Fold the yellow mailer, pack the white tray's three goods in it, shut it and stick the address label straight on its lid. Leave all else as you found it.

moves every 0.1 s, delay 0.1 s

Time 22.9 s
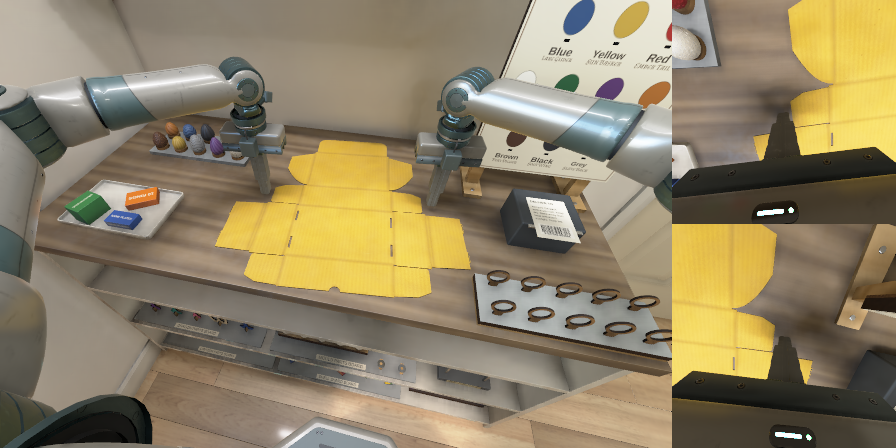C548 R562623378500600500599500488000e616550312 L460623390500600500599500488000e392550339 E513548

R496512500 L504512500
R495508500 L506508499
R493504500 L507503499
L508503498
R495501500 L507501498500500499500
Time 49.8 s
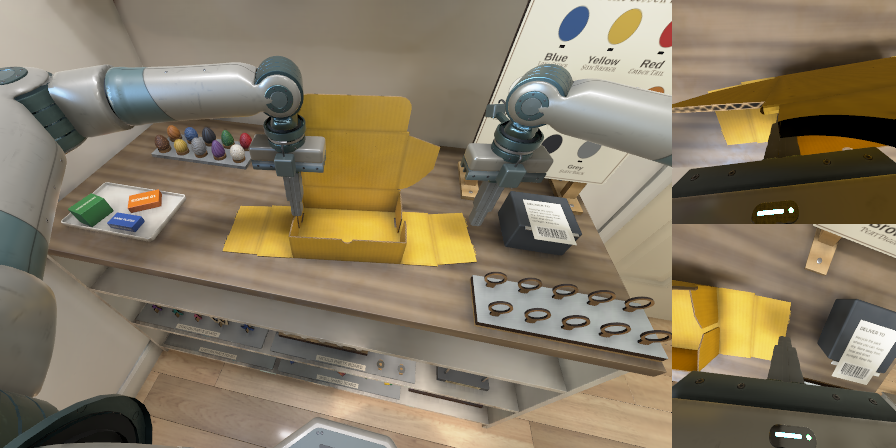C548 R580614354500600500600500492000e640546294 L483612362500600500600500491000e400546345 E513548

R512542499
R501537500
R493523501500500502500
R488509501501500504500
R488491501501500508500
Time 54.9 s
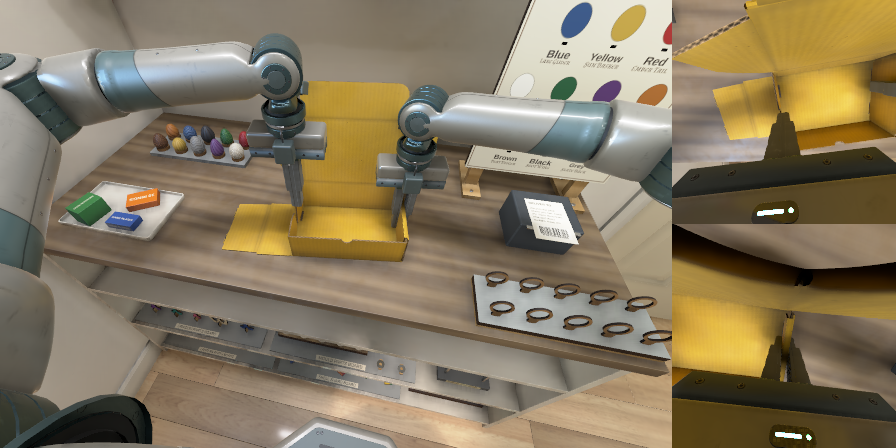C548 R540624362500600500600500492009e610546315 L486602361502600504599498489000e401539344 E513548

L538492485516509489500e506500503
L539496485517509488500e509505504
L540496485517510488500e509507505
L540497484517510488500e511510506
L540497485517510488500e514510506
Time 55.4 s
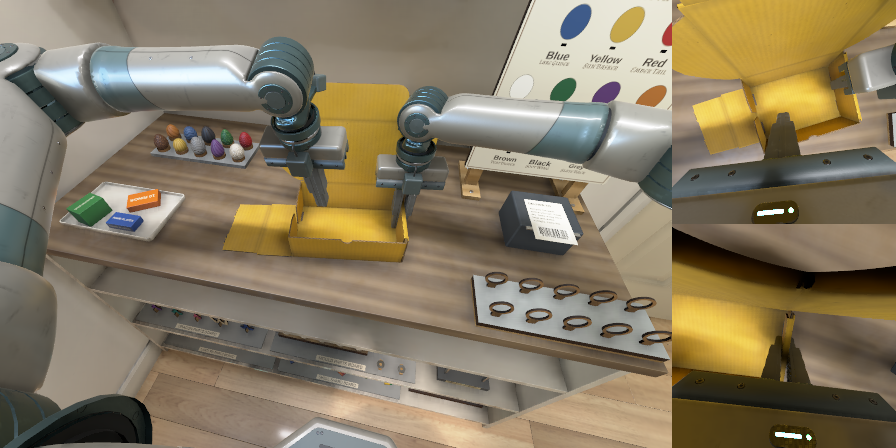C548 R540624362500600500600500492009e610546315 L501599355519595525596487475000e405540346 E513548

L540497485517510488500
L540498485517510488500
L540497485517510488500
L540498486517510488500
L541499487517510488500
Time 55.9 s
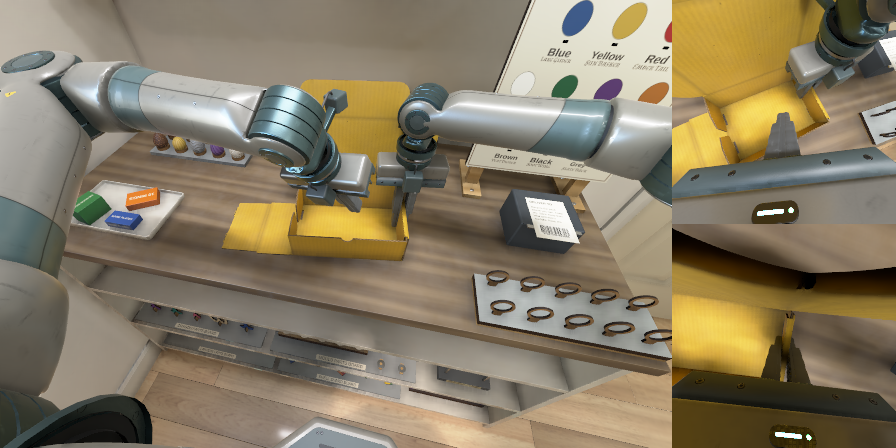C548 R540623362500600500600500492009e610545315 L517597349539582542588480458000e413545349 E513548

L543503491516509489500
L544507496514508490500e527529507
L542512504509505493500
L537514509
L525512508
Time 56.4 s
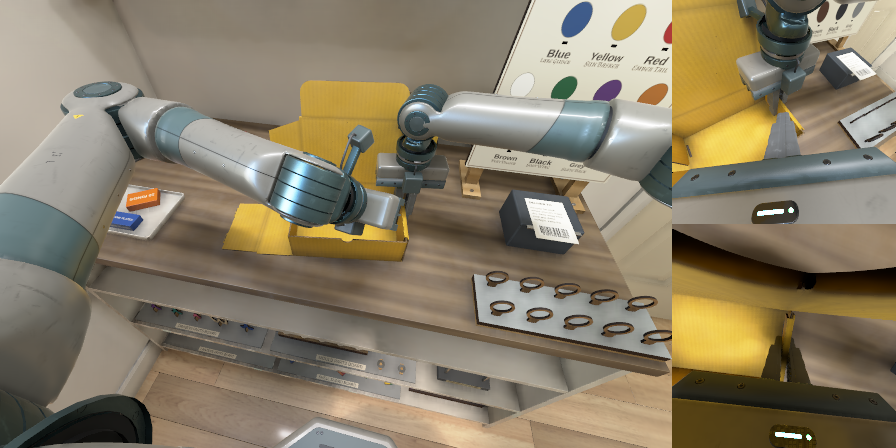C548 R540624362500600500600500492009e610546315 L535600347554567551580478445000e425556352 E513548

L513507505
hold
hold
hold
hold
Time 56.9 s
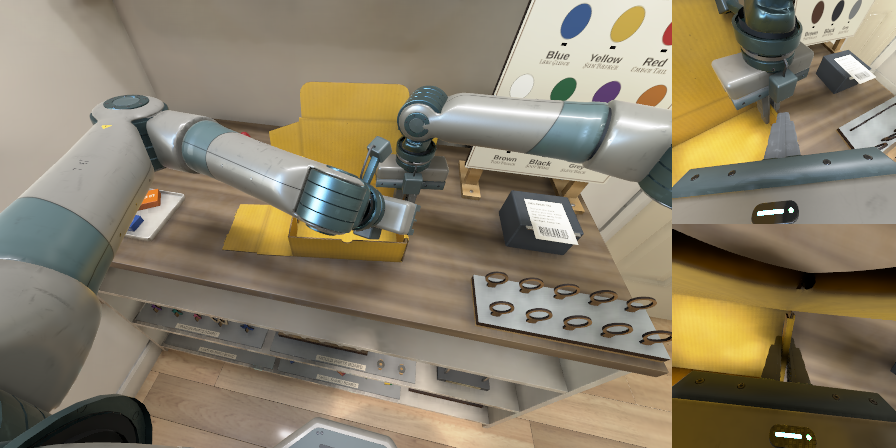C548 R540624362500600500600500492009e610546315 L539603349555566552580477444000e427558352 E513548

hold
hold
L499499500
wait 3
L500506502
L499513504
R500504498 L499518504
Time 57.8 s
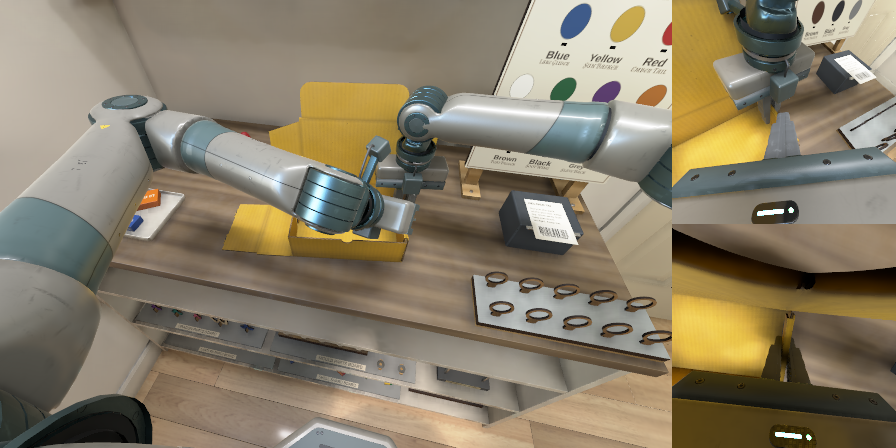C548 R540624362500600500600500492009e610546315 L539604350555566552580478444000e426560352 E513548

R500506498 L499518501
R500508498 L499522501
R500510498 L499526501e499513498
R500512498 L499527501e501513498
R500513499 Le503509499
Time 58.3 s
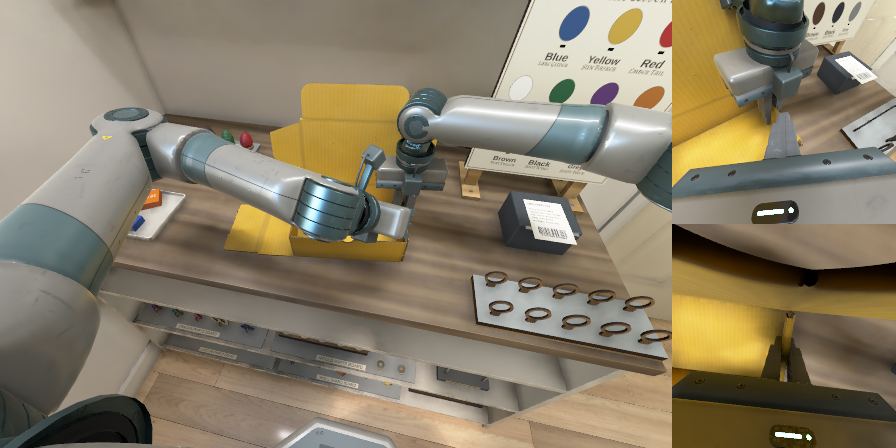C548 R540625363500600500600500492010e610547316 L539606352557562553579476443000e425563352 E513548

R500512499
hold
R500508500500500501503
R500507500500500501497
R500505500500500501495
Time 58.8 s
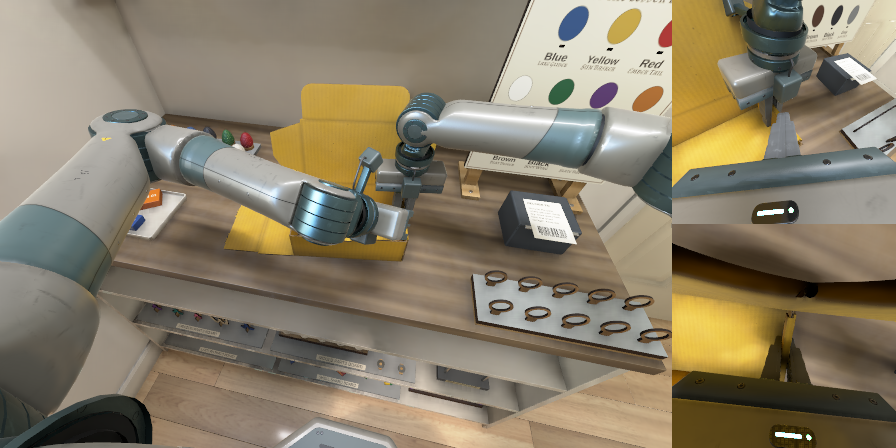C548 R540627363500600500600500492011e611548317 L539606352558561554579476443000e424564352 E513548

R501503500500500500504 L500523501
R501497500 L500511501
R500492500 L500499501
R500490500 L500496501
hold
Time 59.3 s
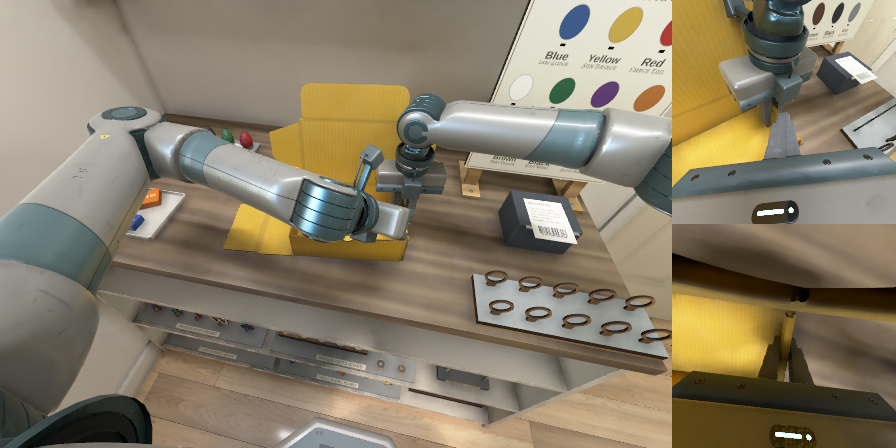C548 R540626362500600500600500492015e610547315 L539605351556564552579476443000e425561352 E513548

hold
R499496498500500500500 L500496497
hold
hold
hold
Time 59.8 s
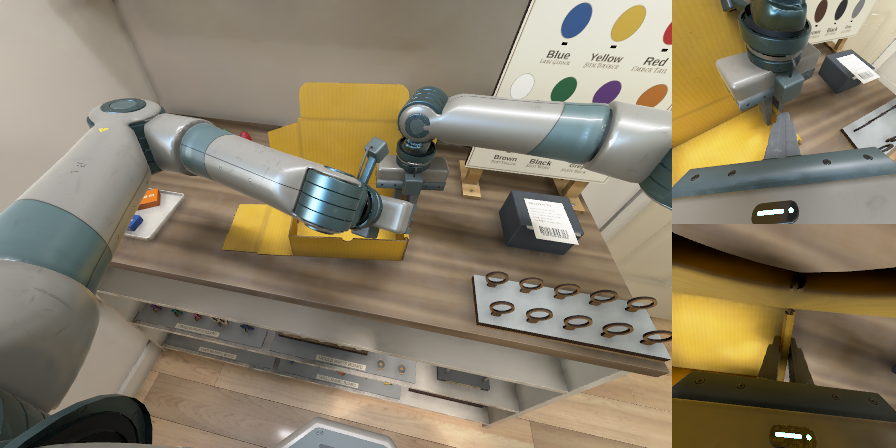C548 R540624361500600500600500492015e610546315 L539604351555566552580477444000e426560352 E513548

hold
R501500499
R501500498
hold
R501500498
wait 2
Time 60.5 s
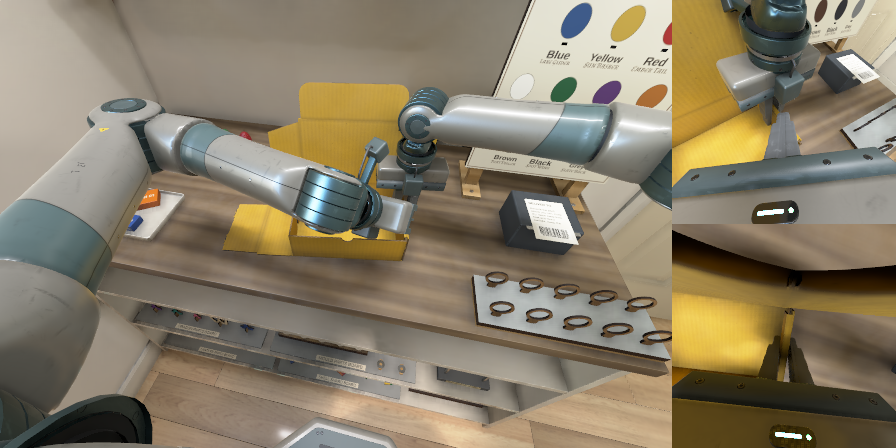C548 R540624361500600500600500492015e611546315 L539604351555566552580477444000e426560352 E513548

hold
R500499499500500500493 L490494500499499501500
L478490501497498503500e482484497
L459488503493495505500e466476493
L445490503489494507500e454473488
L435493503486492509500e446472484
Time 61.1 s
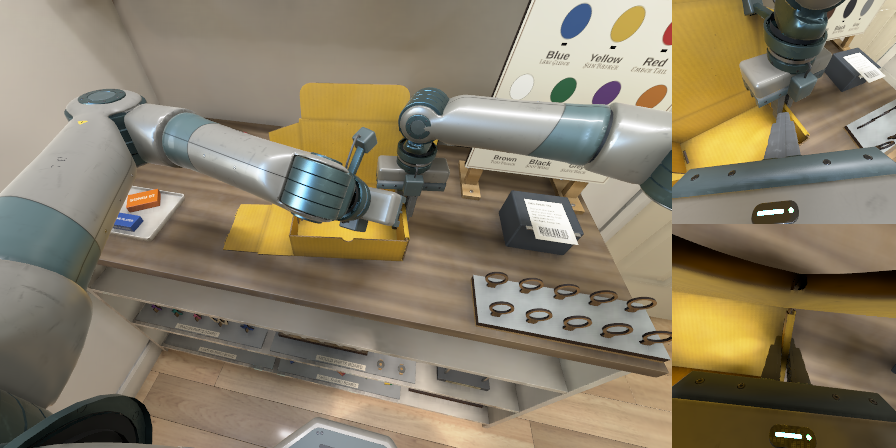C548 R540625361500600500600500492009e611547314 L528602352549572549583478449000e416554350 E513548

L431494504485492510500
L430494504485491510500
L430495505485491510500
L429497506485491510500e448482471
Re499500502 L430499507485491511500e451484471
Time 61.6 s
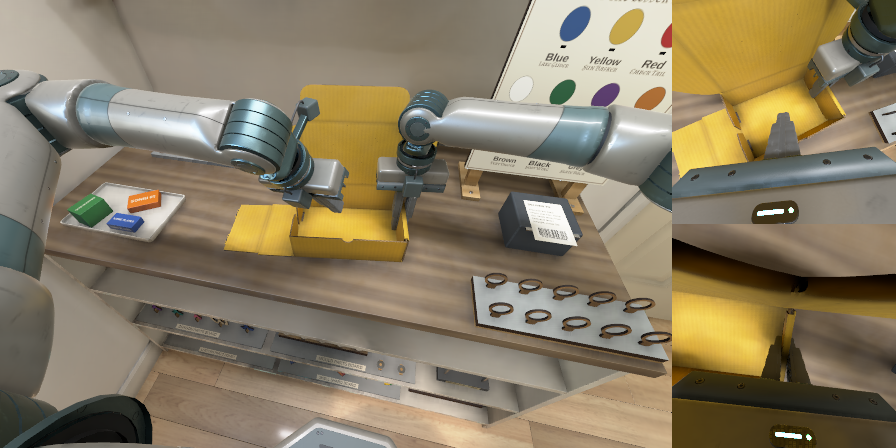C548 R540625361500600500600500492009e611547315 L500601354533586538591481464000e394545340 E513548

L430501508485491511500
L431502509485491511500
L431504510485492510500
L431504511485492510500
L431504511485491510500
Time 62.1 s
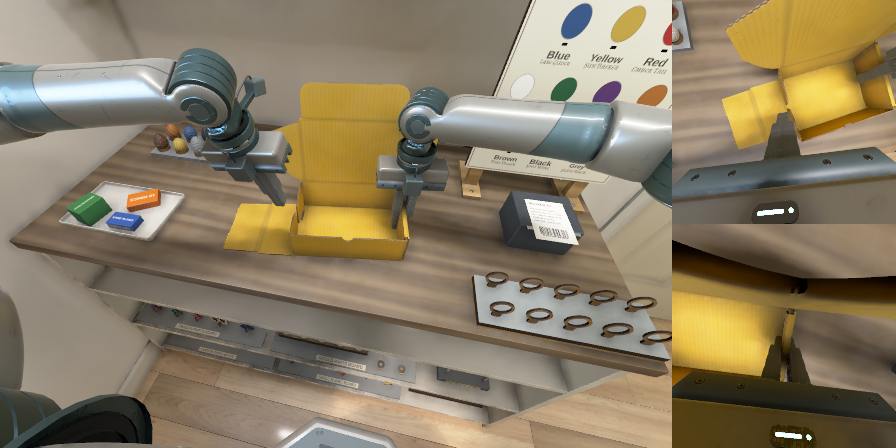C548 R540624361500600500600500492009e611546315 L471601359517596521597488479000e377541328 E513548

L431505510485491511500e478499480
L433511510485491511500e483500484
L437519510486492510500
L450533508490494508500
L463546505
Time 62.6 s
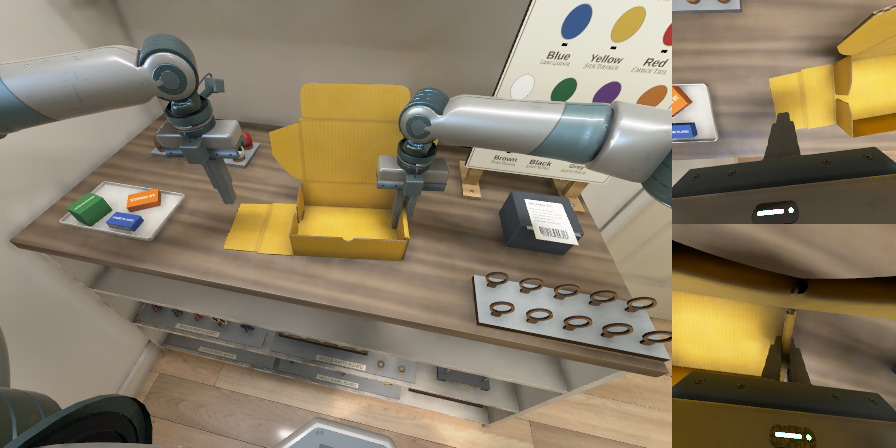C548 R540624361500600500600500492009e611546315 L444607364502600502600498492000e369543321 E513548

L479551502
L490547500
L498531499500500500500
hold
hold
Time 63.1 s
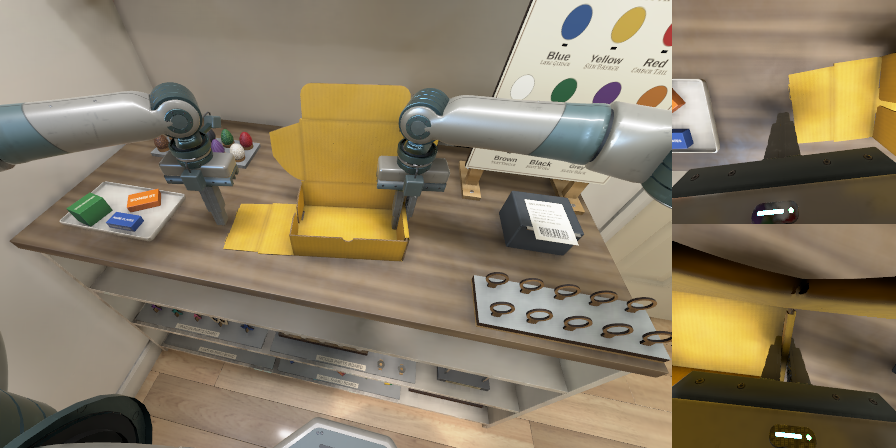C548 R540624361500600500600500492009e611546314 L439624365500600500600500493000e367549319 E513548

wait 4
R501499499
L502498499
hold
hold
L501499499
hold
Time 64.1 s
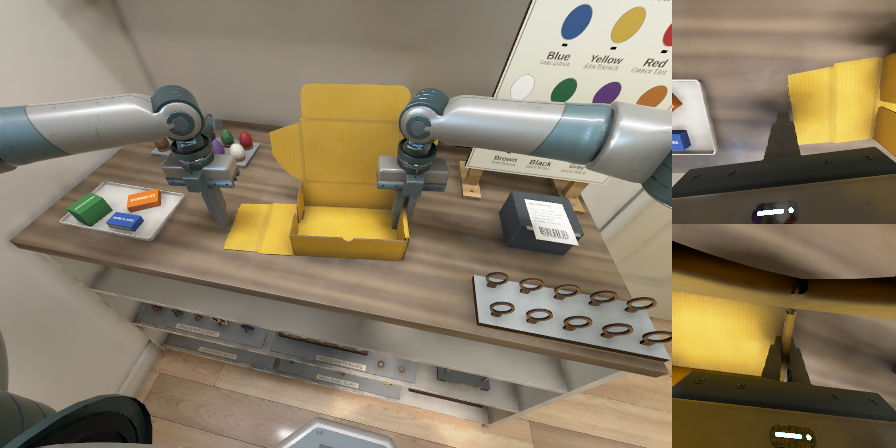C548 R540624361500600500600500492009e611546314 L439624365500600500600500493000e367549320 E513548

hold
L501502500
L502505500
L503508500
L503508500
L506506500
L508502500
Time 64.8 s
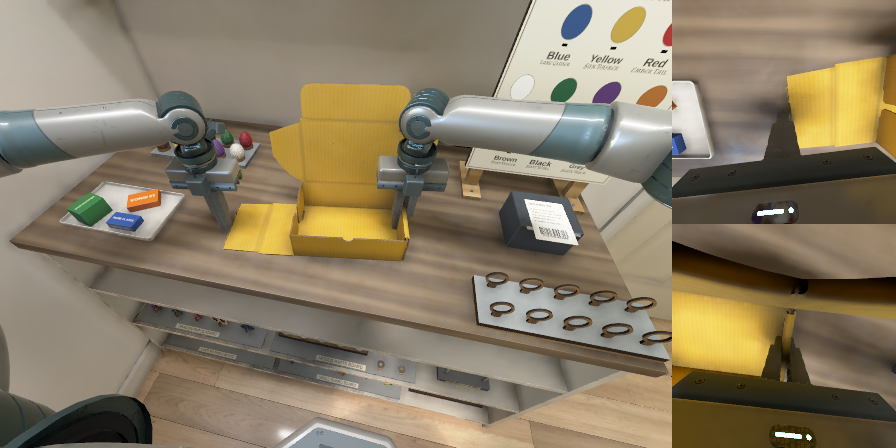C548 R540624361500600500600500492009e611546314 L440627365500600500600500493000e368551320 E513548

hold
L505499499
L504490499
L505479499e503490504
L507470499
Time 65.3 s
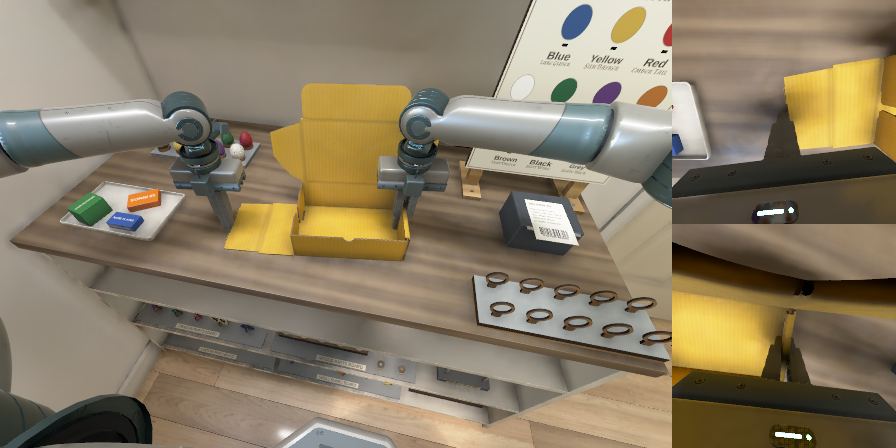C548 R541624361500600500600500492009e611546314 L442625365500600500600500493000e369550321 E513548

L509467498
L512468498501500500500
L514470498
L517477498
L518485498
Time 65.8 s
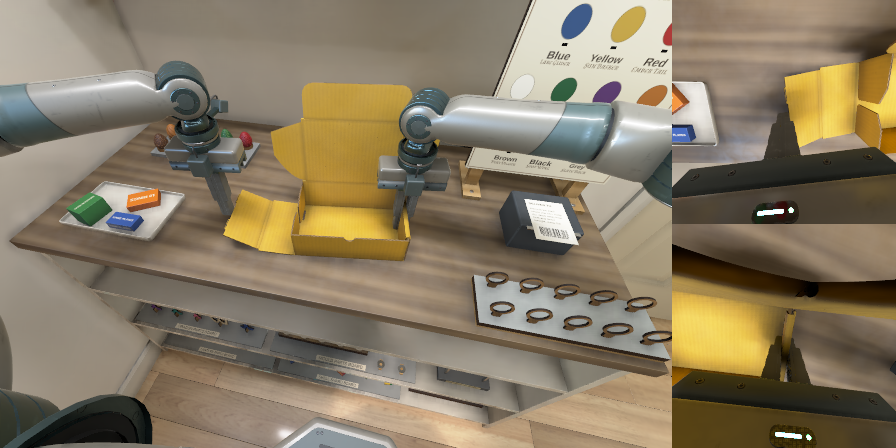C548 R541624361501600500600499492009e611546315 L445613365499600500600501493000e371545324 E513548

L514492498
L507496498
L489499499
L474504500
L470520501
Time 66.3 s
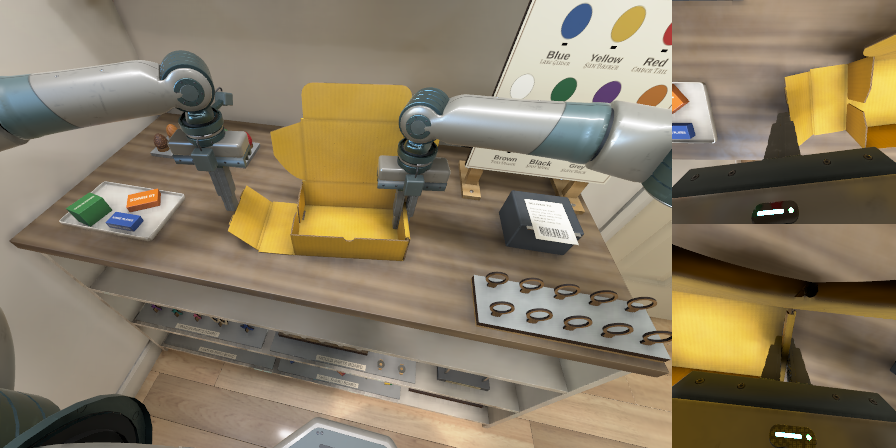C548 R540624361500600500600500492009e611546314 L445612365499600500600501493000e371544323 E513548

L476535500e487513487
L488541500e495513495
L498537499
L507523499500500498500
L512508498500500496500
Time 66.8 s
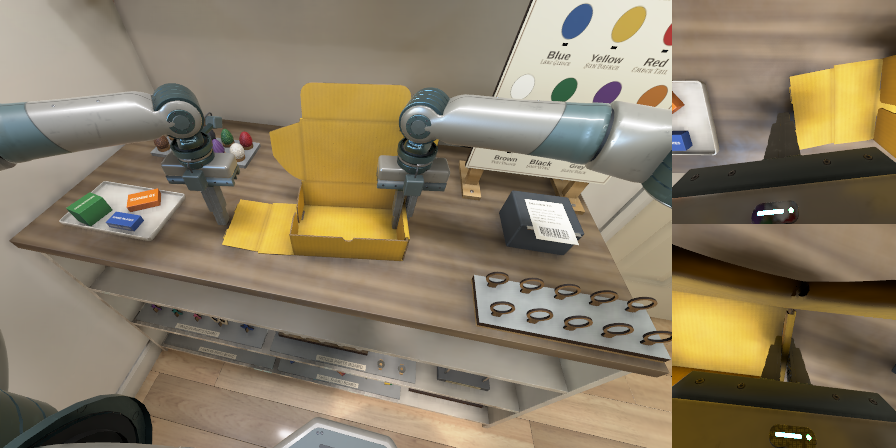C548 R540624361500600500600500492009e611546314 L440626365500600500600500493000e368549320 E513548

L513490498500500492500
L512475498500500488500
L514467498500500486500
L517464498499500485510
L520468498499500486506
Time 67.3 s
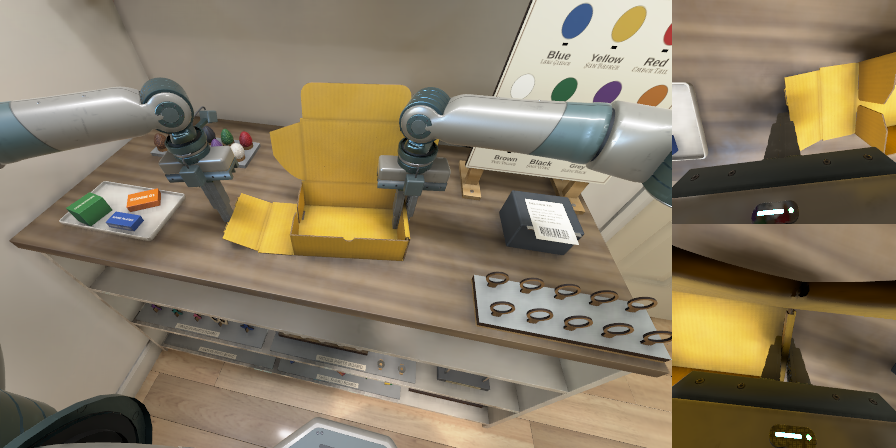C548 R541624361500600500600500492009e611546315 L445618365515599499599485493005e365548317 E513548

L521473498499500486509
L522480498499500487500
L523485498499500487515
L525488498499500488500
L526490498500500487514
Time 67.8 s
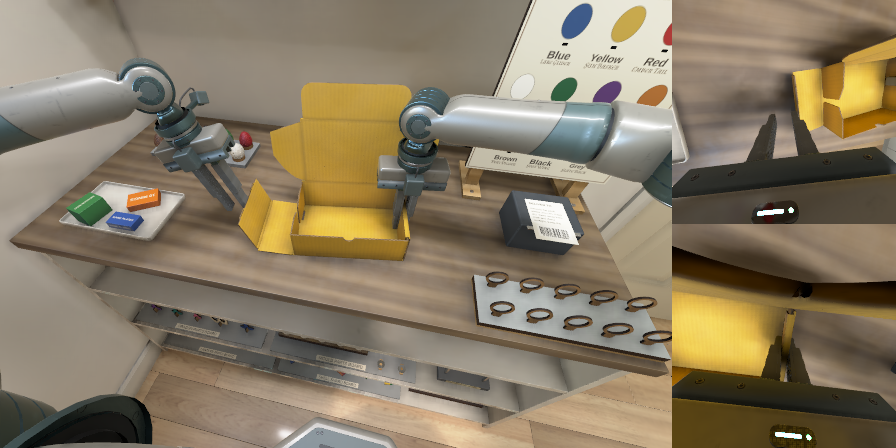C548 R541624361500600500600500492009e611546315 L453610364533594497594467493028e363548315 E513548

L527488497500499486500
L527487497499500484514
L529489496499500481500e496504495
L532492497499500480514e497506496
L537499497499500479500
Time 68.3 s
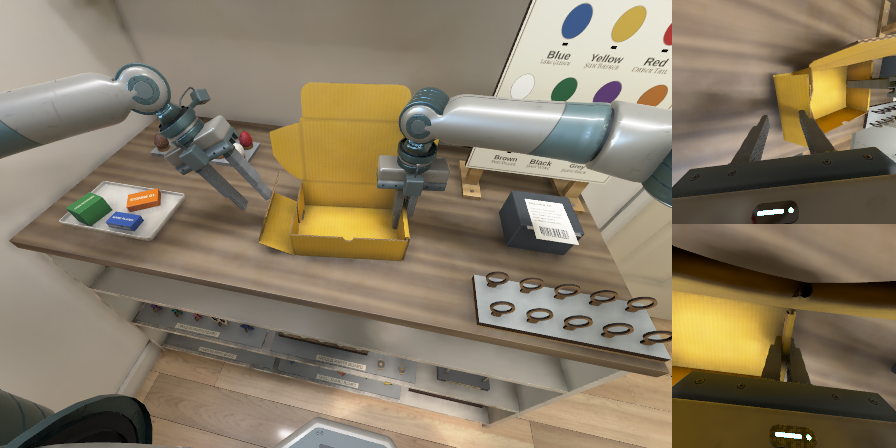C548 R541624361500600500600500492009e611546315 L465605363554584496584446494069e362550313 E513548

L541504497499500480507
L544509496499500485500
L544512496499500493497
L542514496500500505500
L538515497501500514491
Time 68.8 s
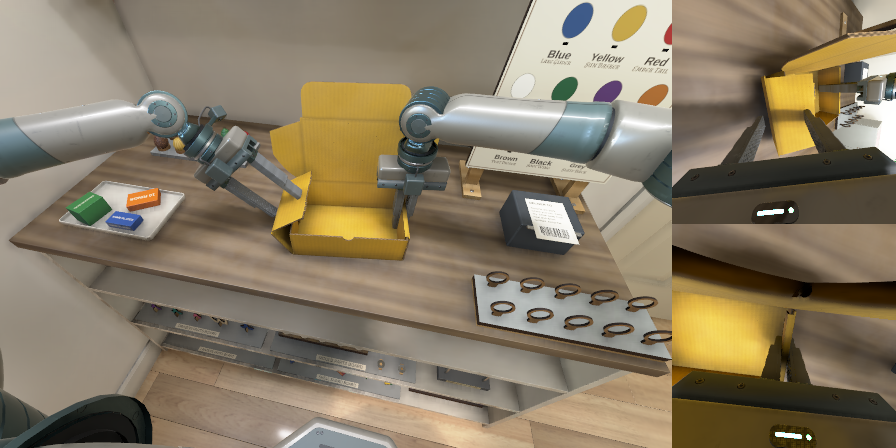C548 R541624361500600500600500492009e611546315 L482609362568574495573432495073e366555318 E513548

L528515498502500521500
L516514501502500524491
L506515504502500525500
L501516506502500525490
L498517509502499524500e544485531
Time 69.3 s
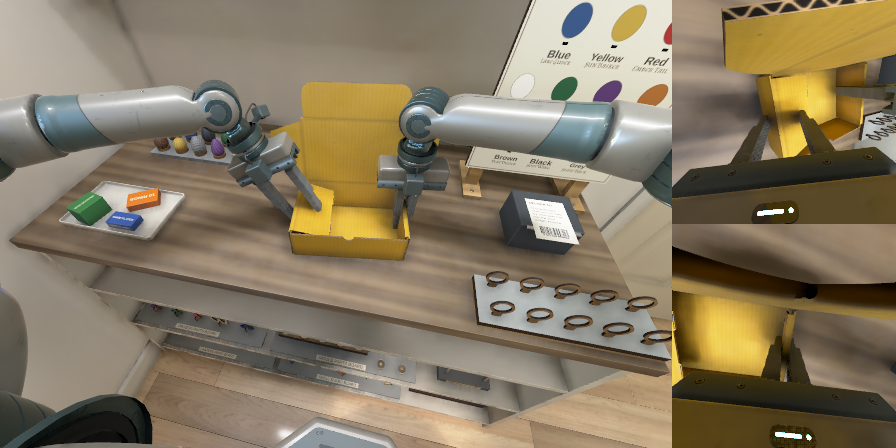C548 R541624361501600500600499492009e611546315 L488615363540591496591459493047e382549333 E513548

L498517510502499524490e546483530
L497519511502499524492e546488528
L498520510503500523497e547492526
L497518507502500520497e541496521
L497514503502500516496e534496516
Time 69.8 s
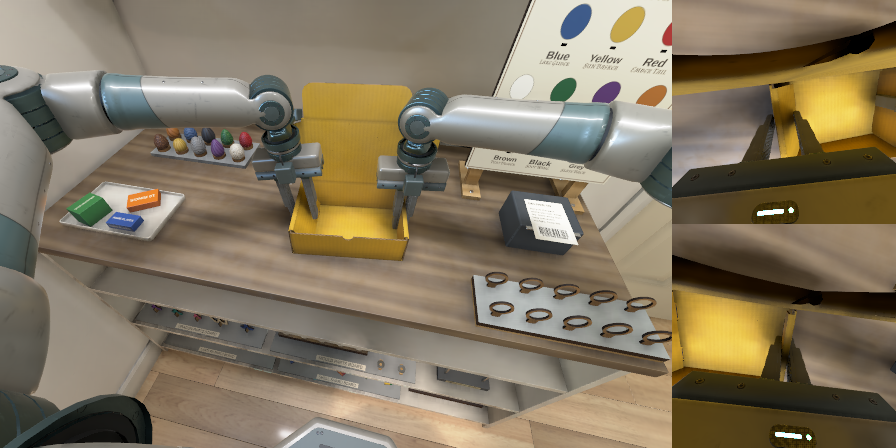C548 R540624361500600500600500492009e611546315 L487622367508600499599492493037e400544344 E513548

L494508501
L493504500501500505490
L491501500501499501488
L490501500500499501500
hold
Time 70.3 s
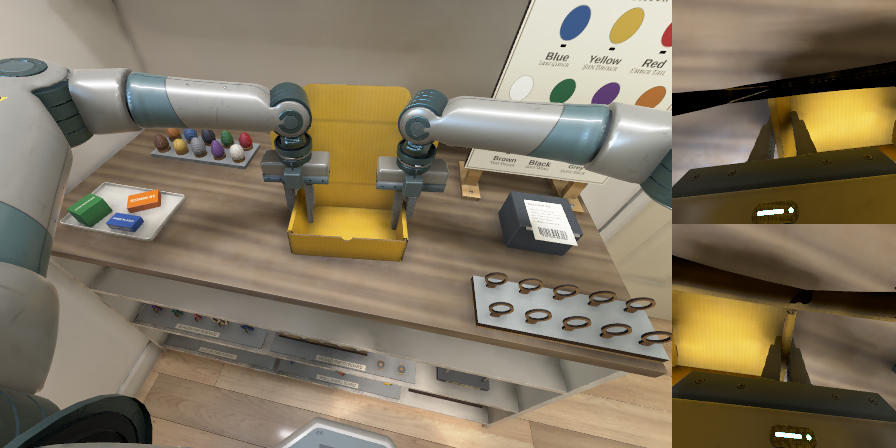C548 R540625361500600500600500492009e611546315 L485624367501600500600499492024e403544345 E513548

L494502500500499502490
hold
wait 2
L497502499500499502496
R500499499500500500500
hold
